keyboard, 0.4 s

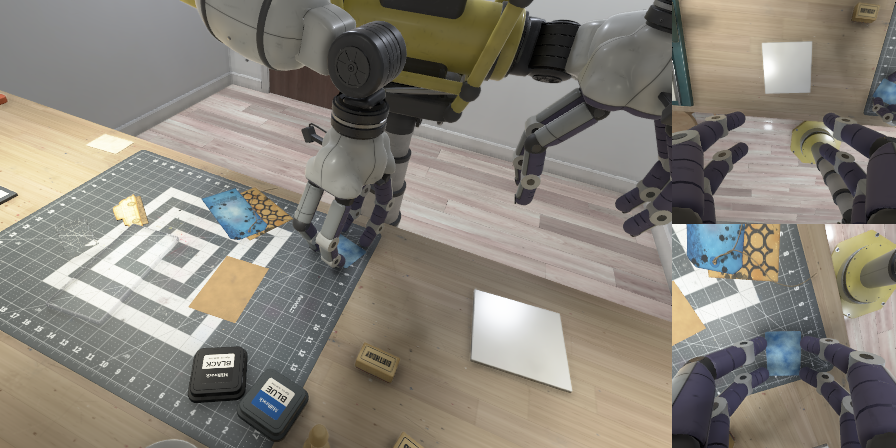R 57 509 539, 0 100 0, 67 0 74, 54, tips 29 -40 235, 29 39 234, -29 39 234, -29 -40 235. L 403 324 474, 0 100 0, -94 0 34, 129, tips 29 78 235, 29 -78 235, -29 -77 235, -29 77 235. Camera 537, 6 66 75, 100 -9 0

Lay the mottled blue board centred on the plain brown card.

R> d1 f8
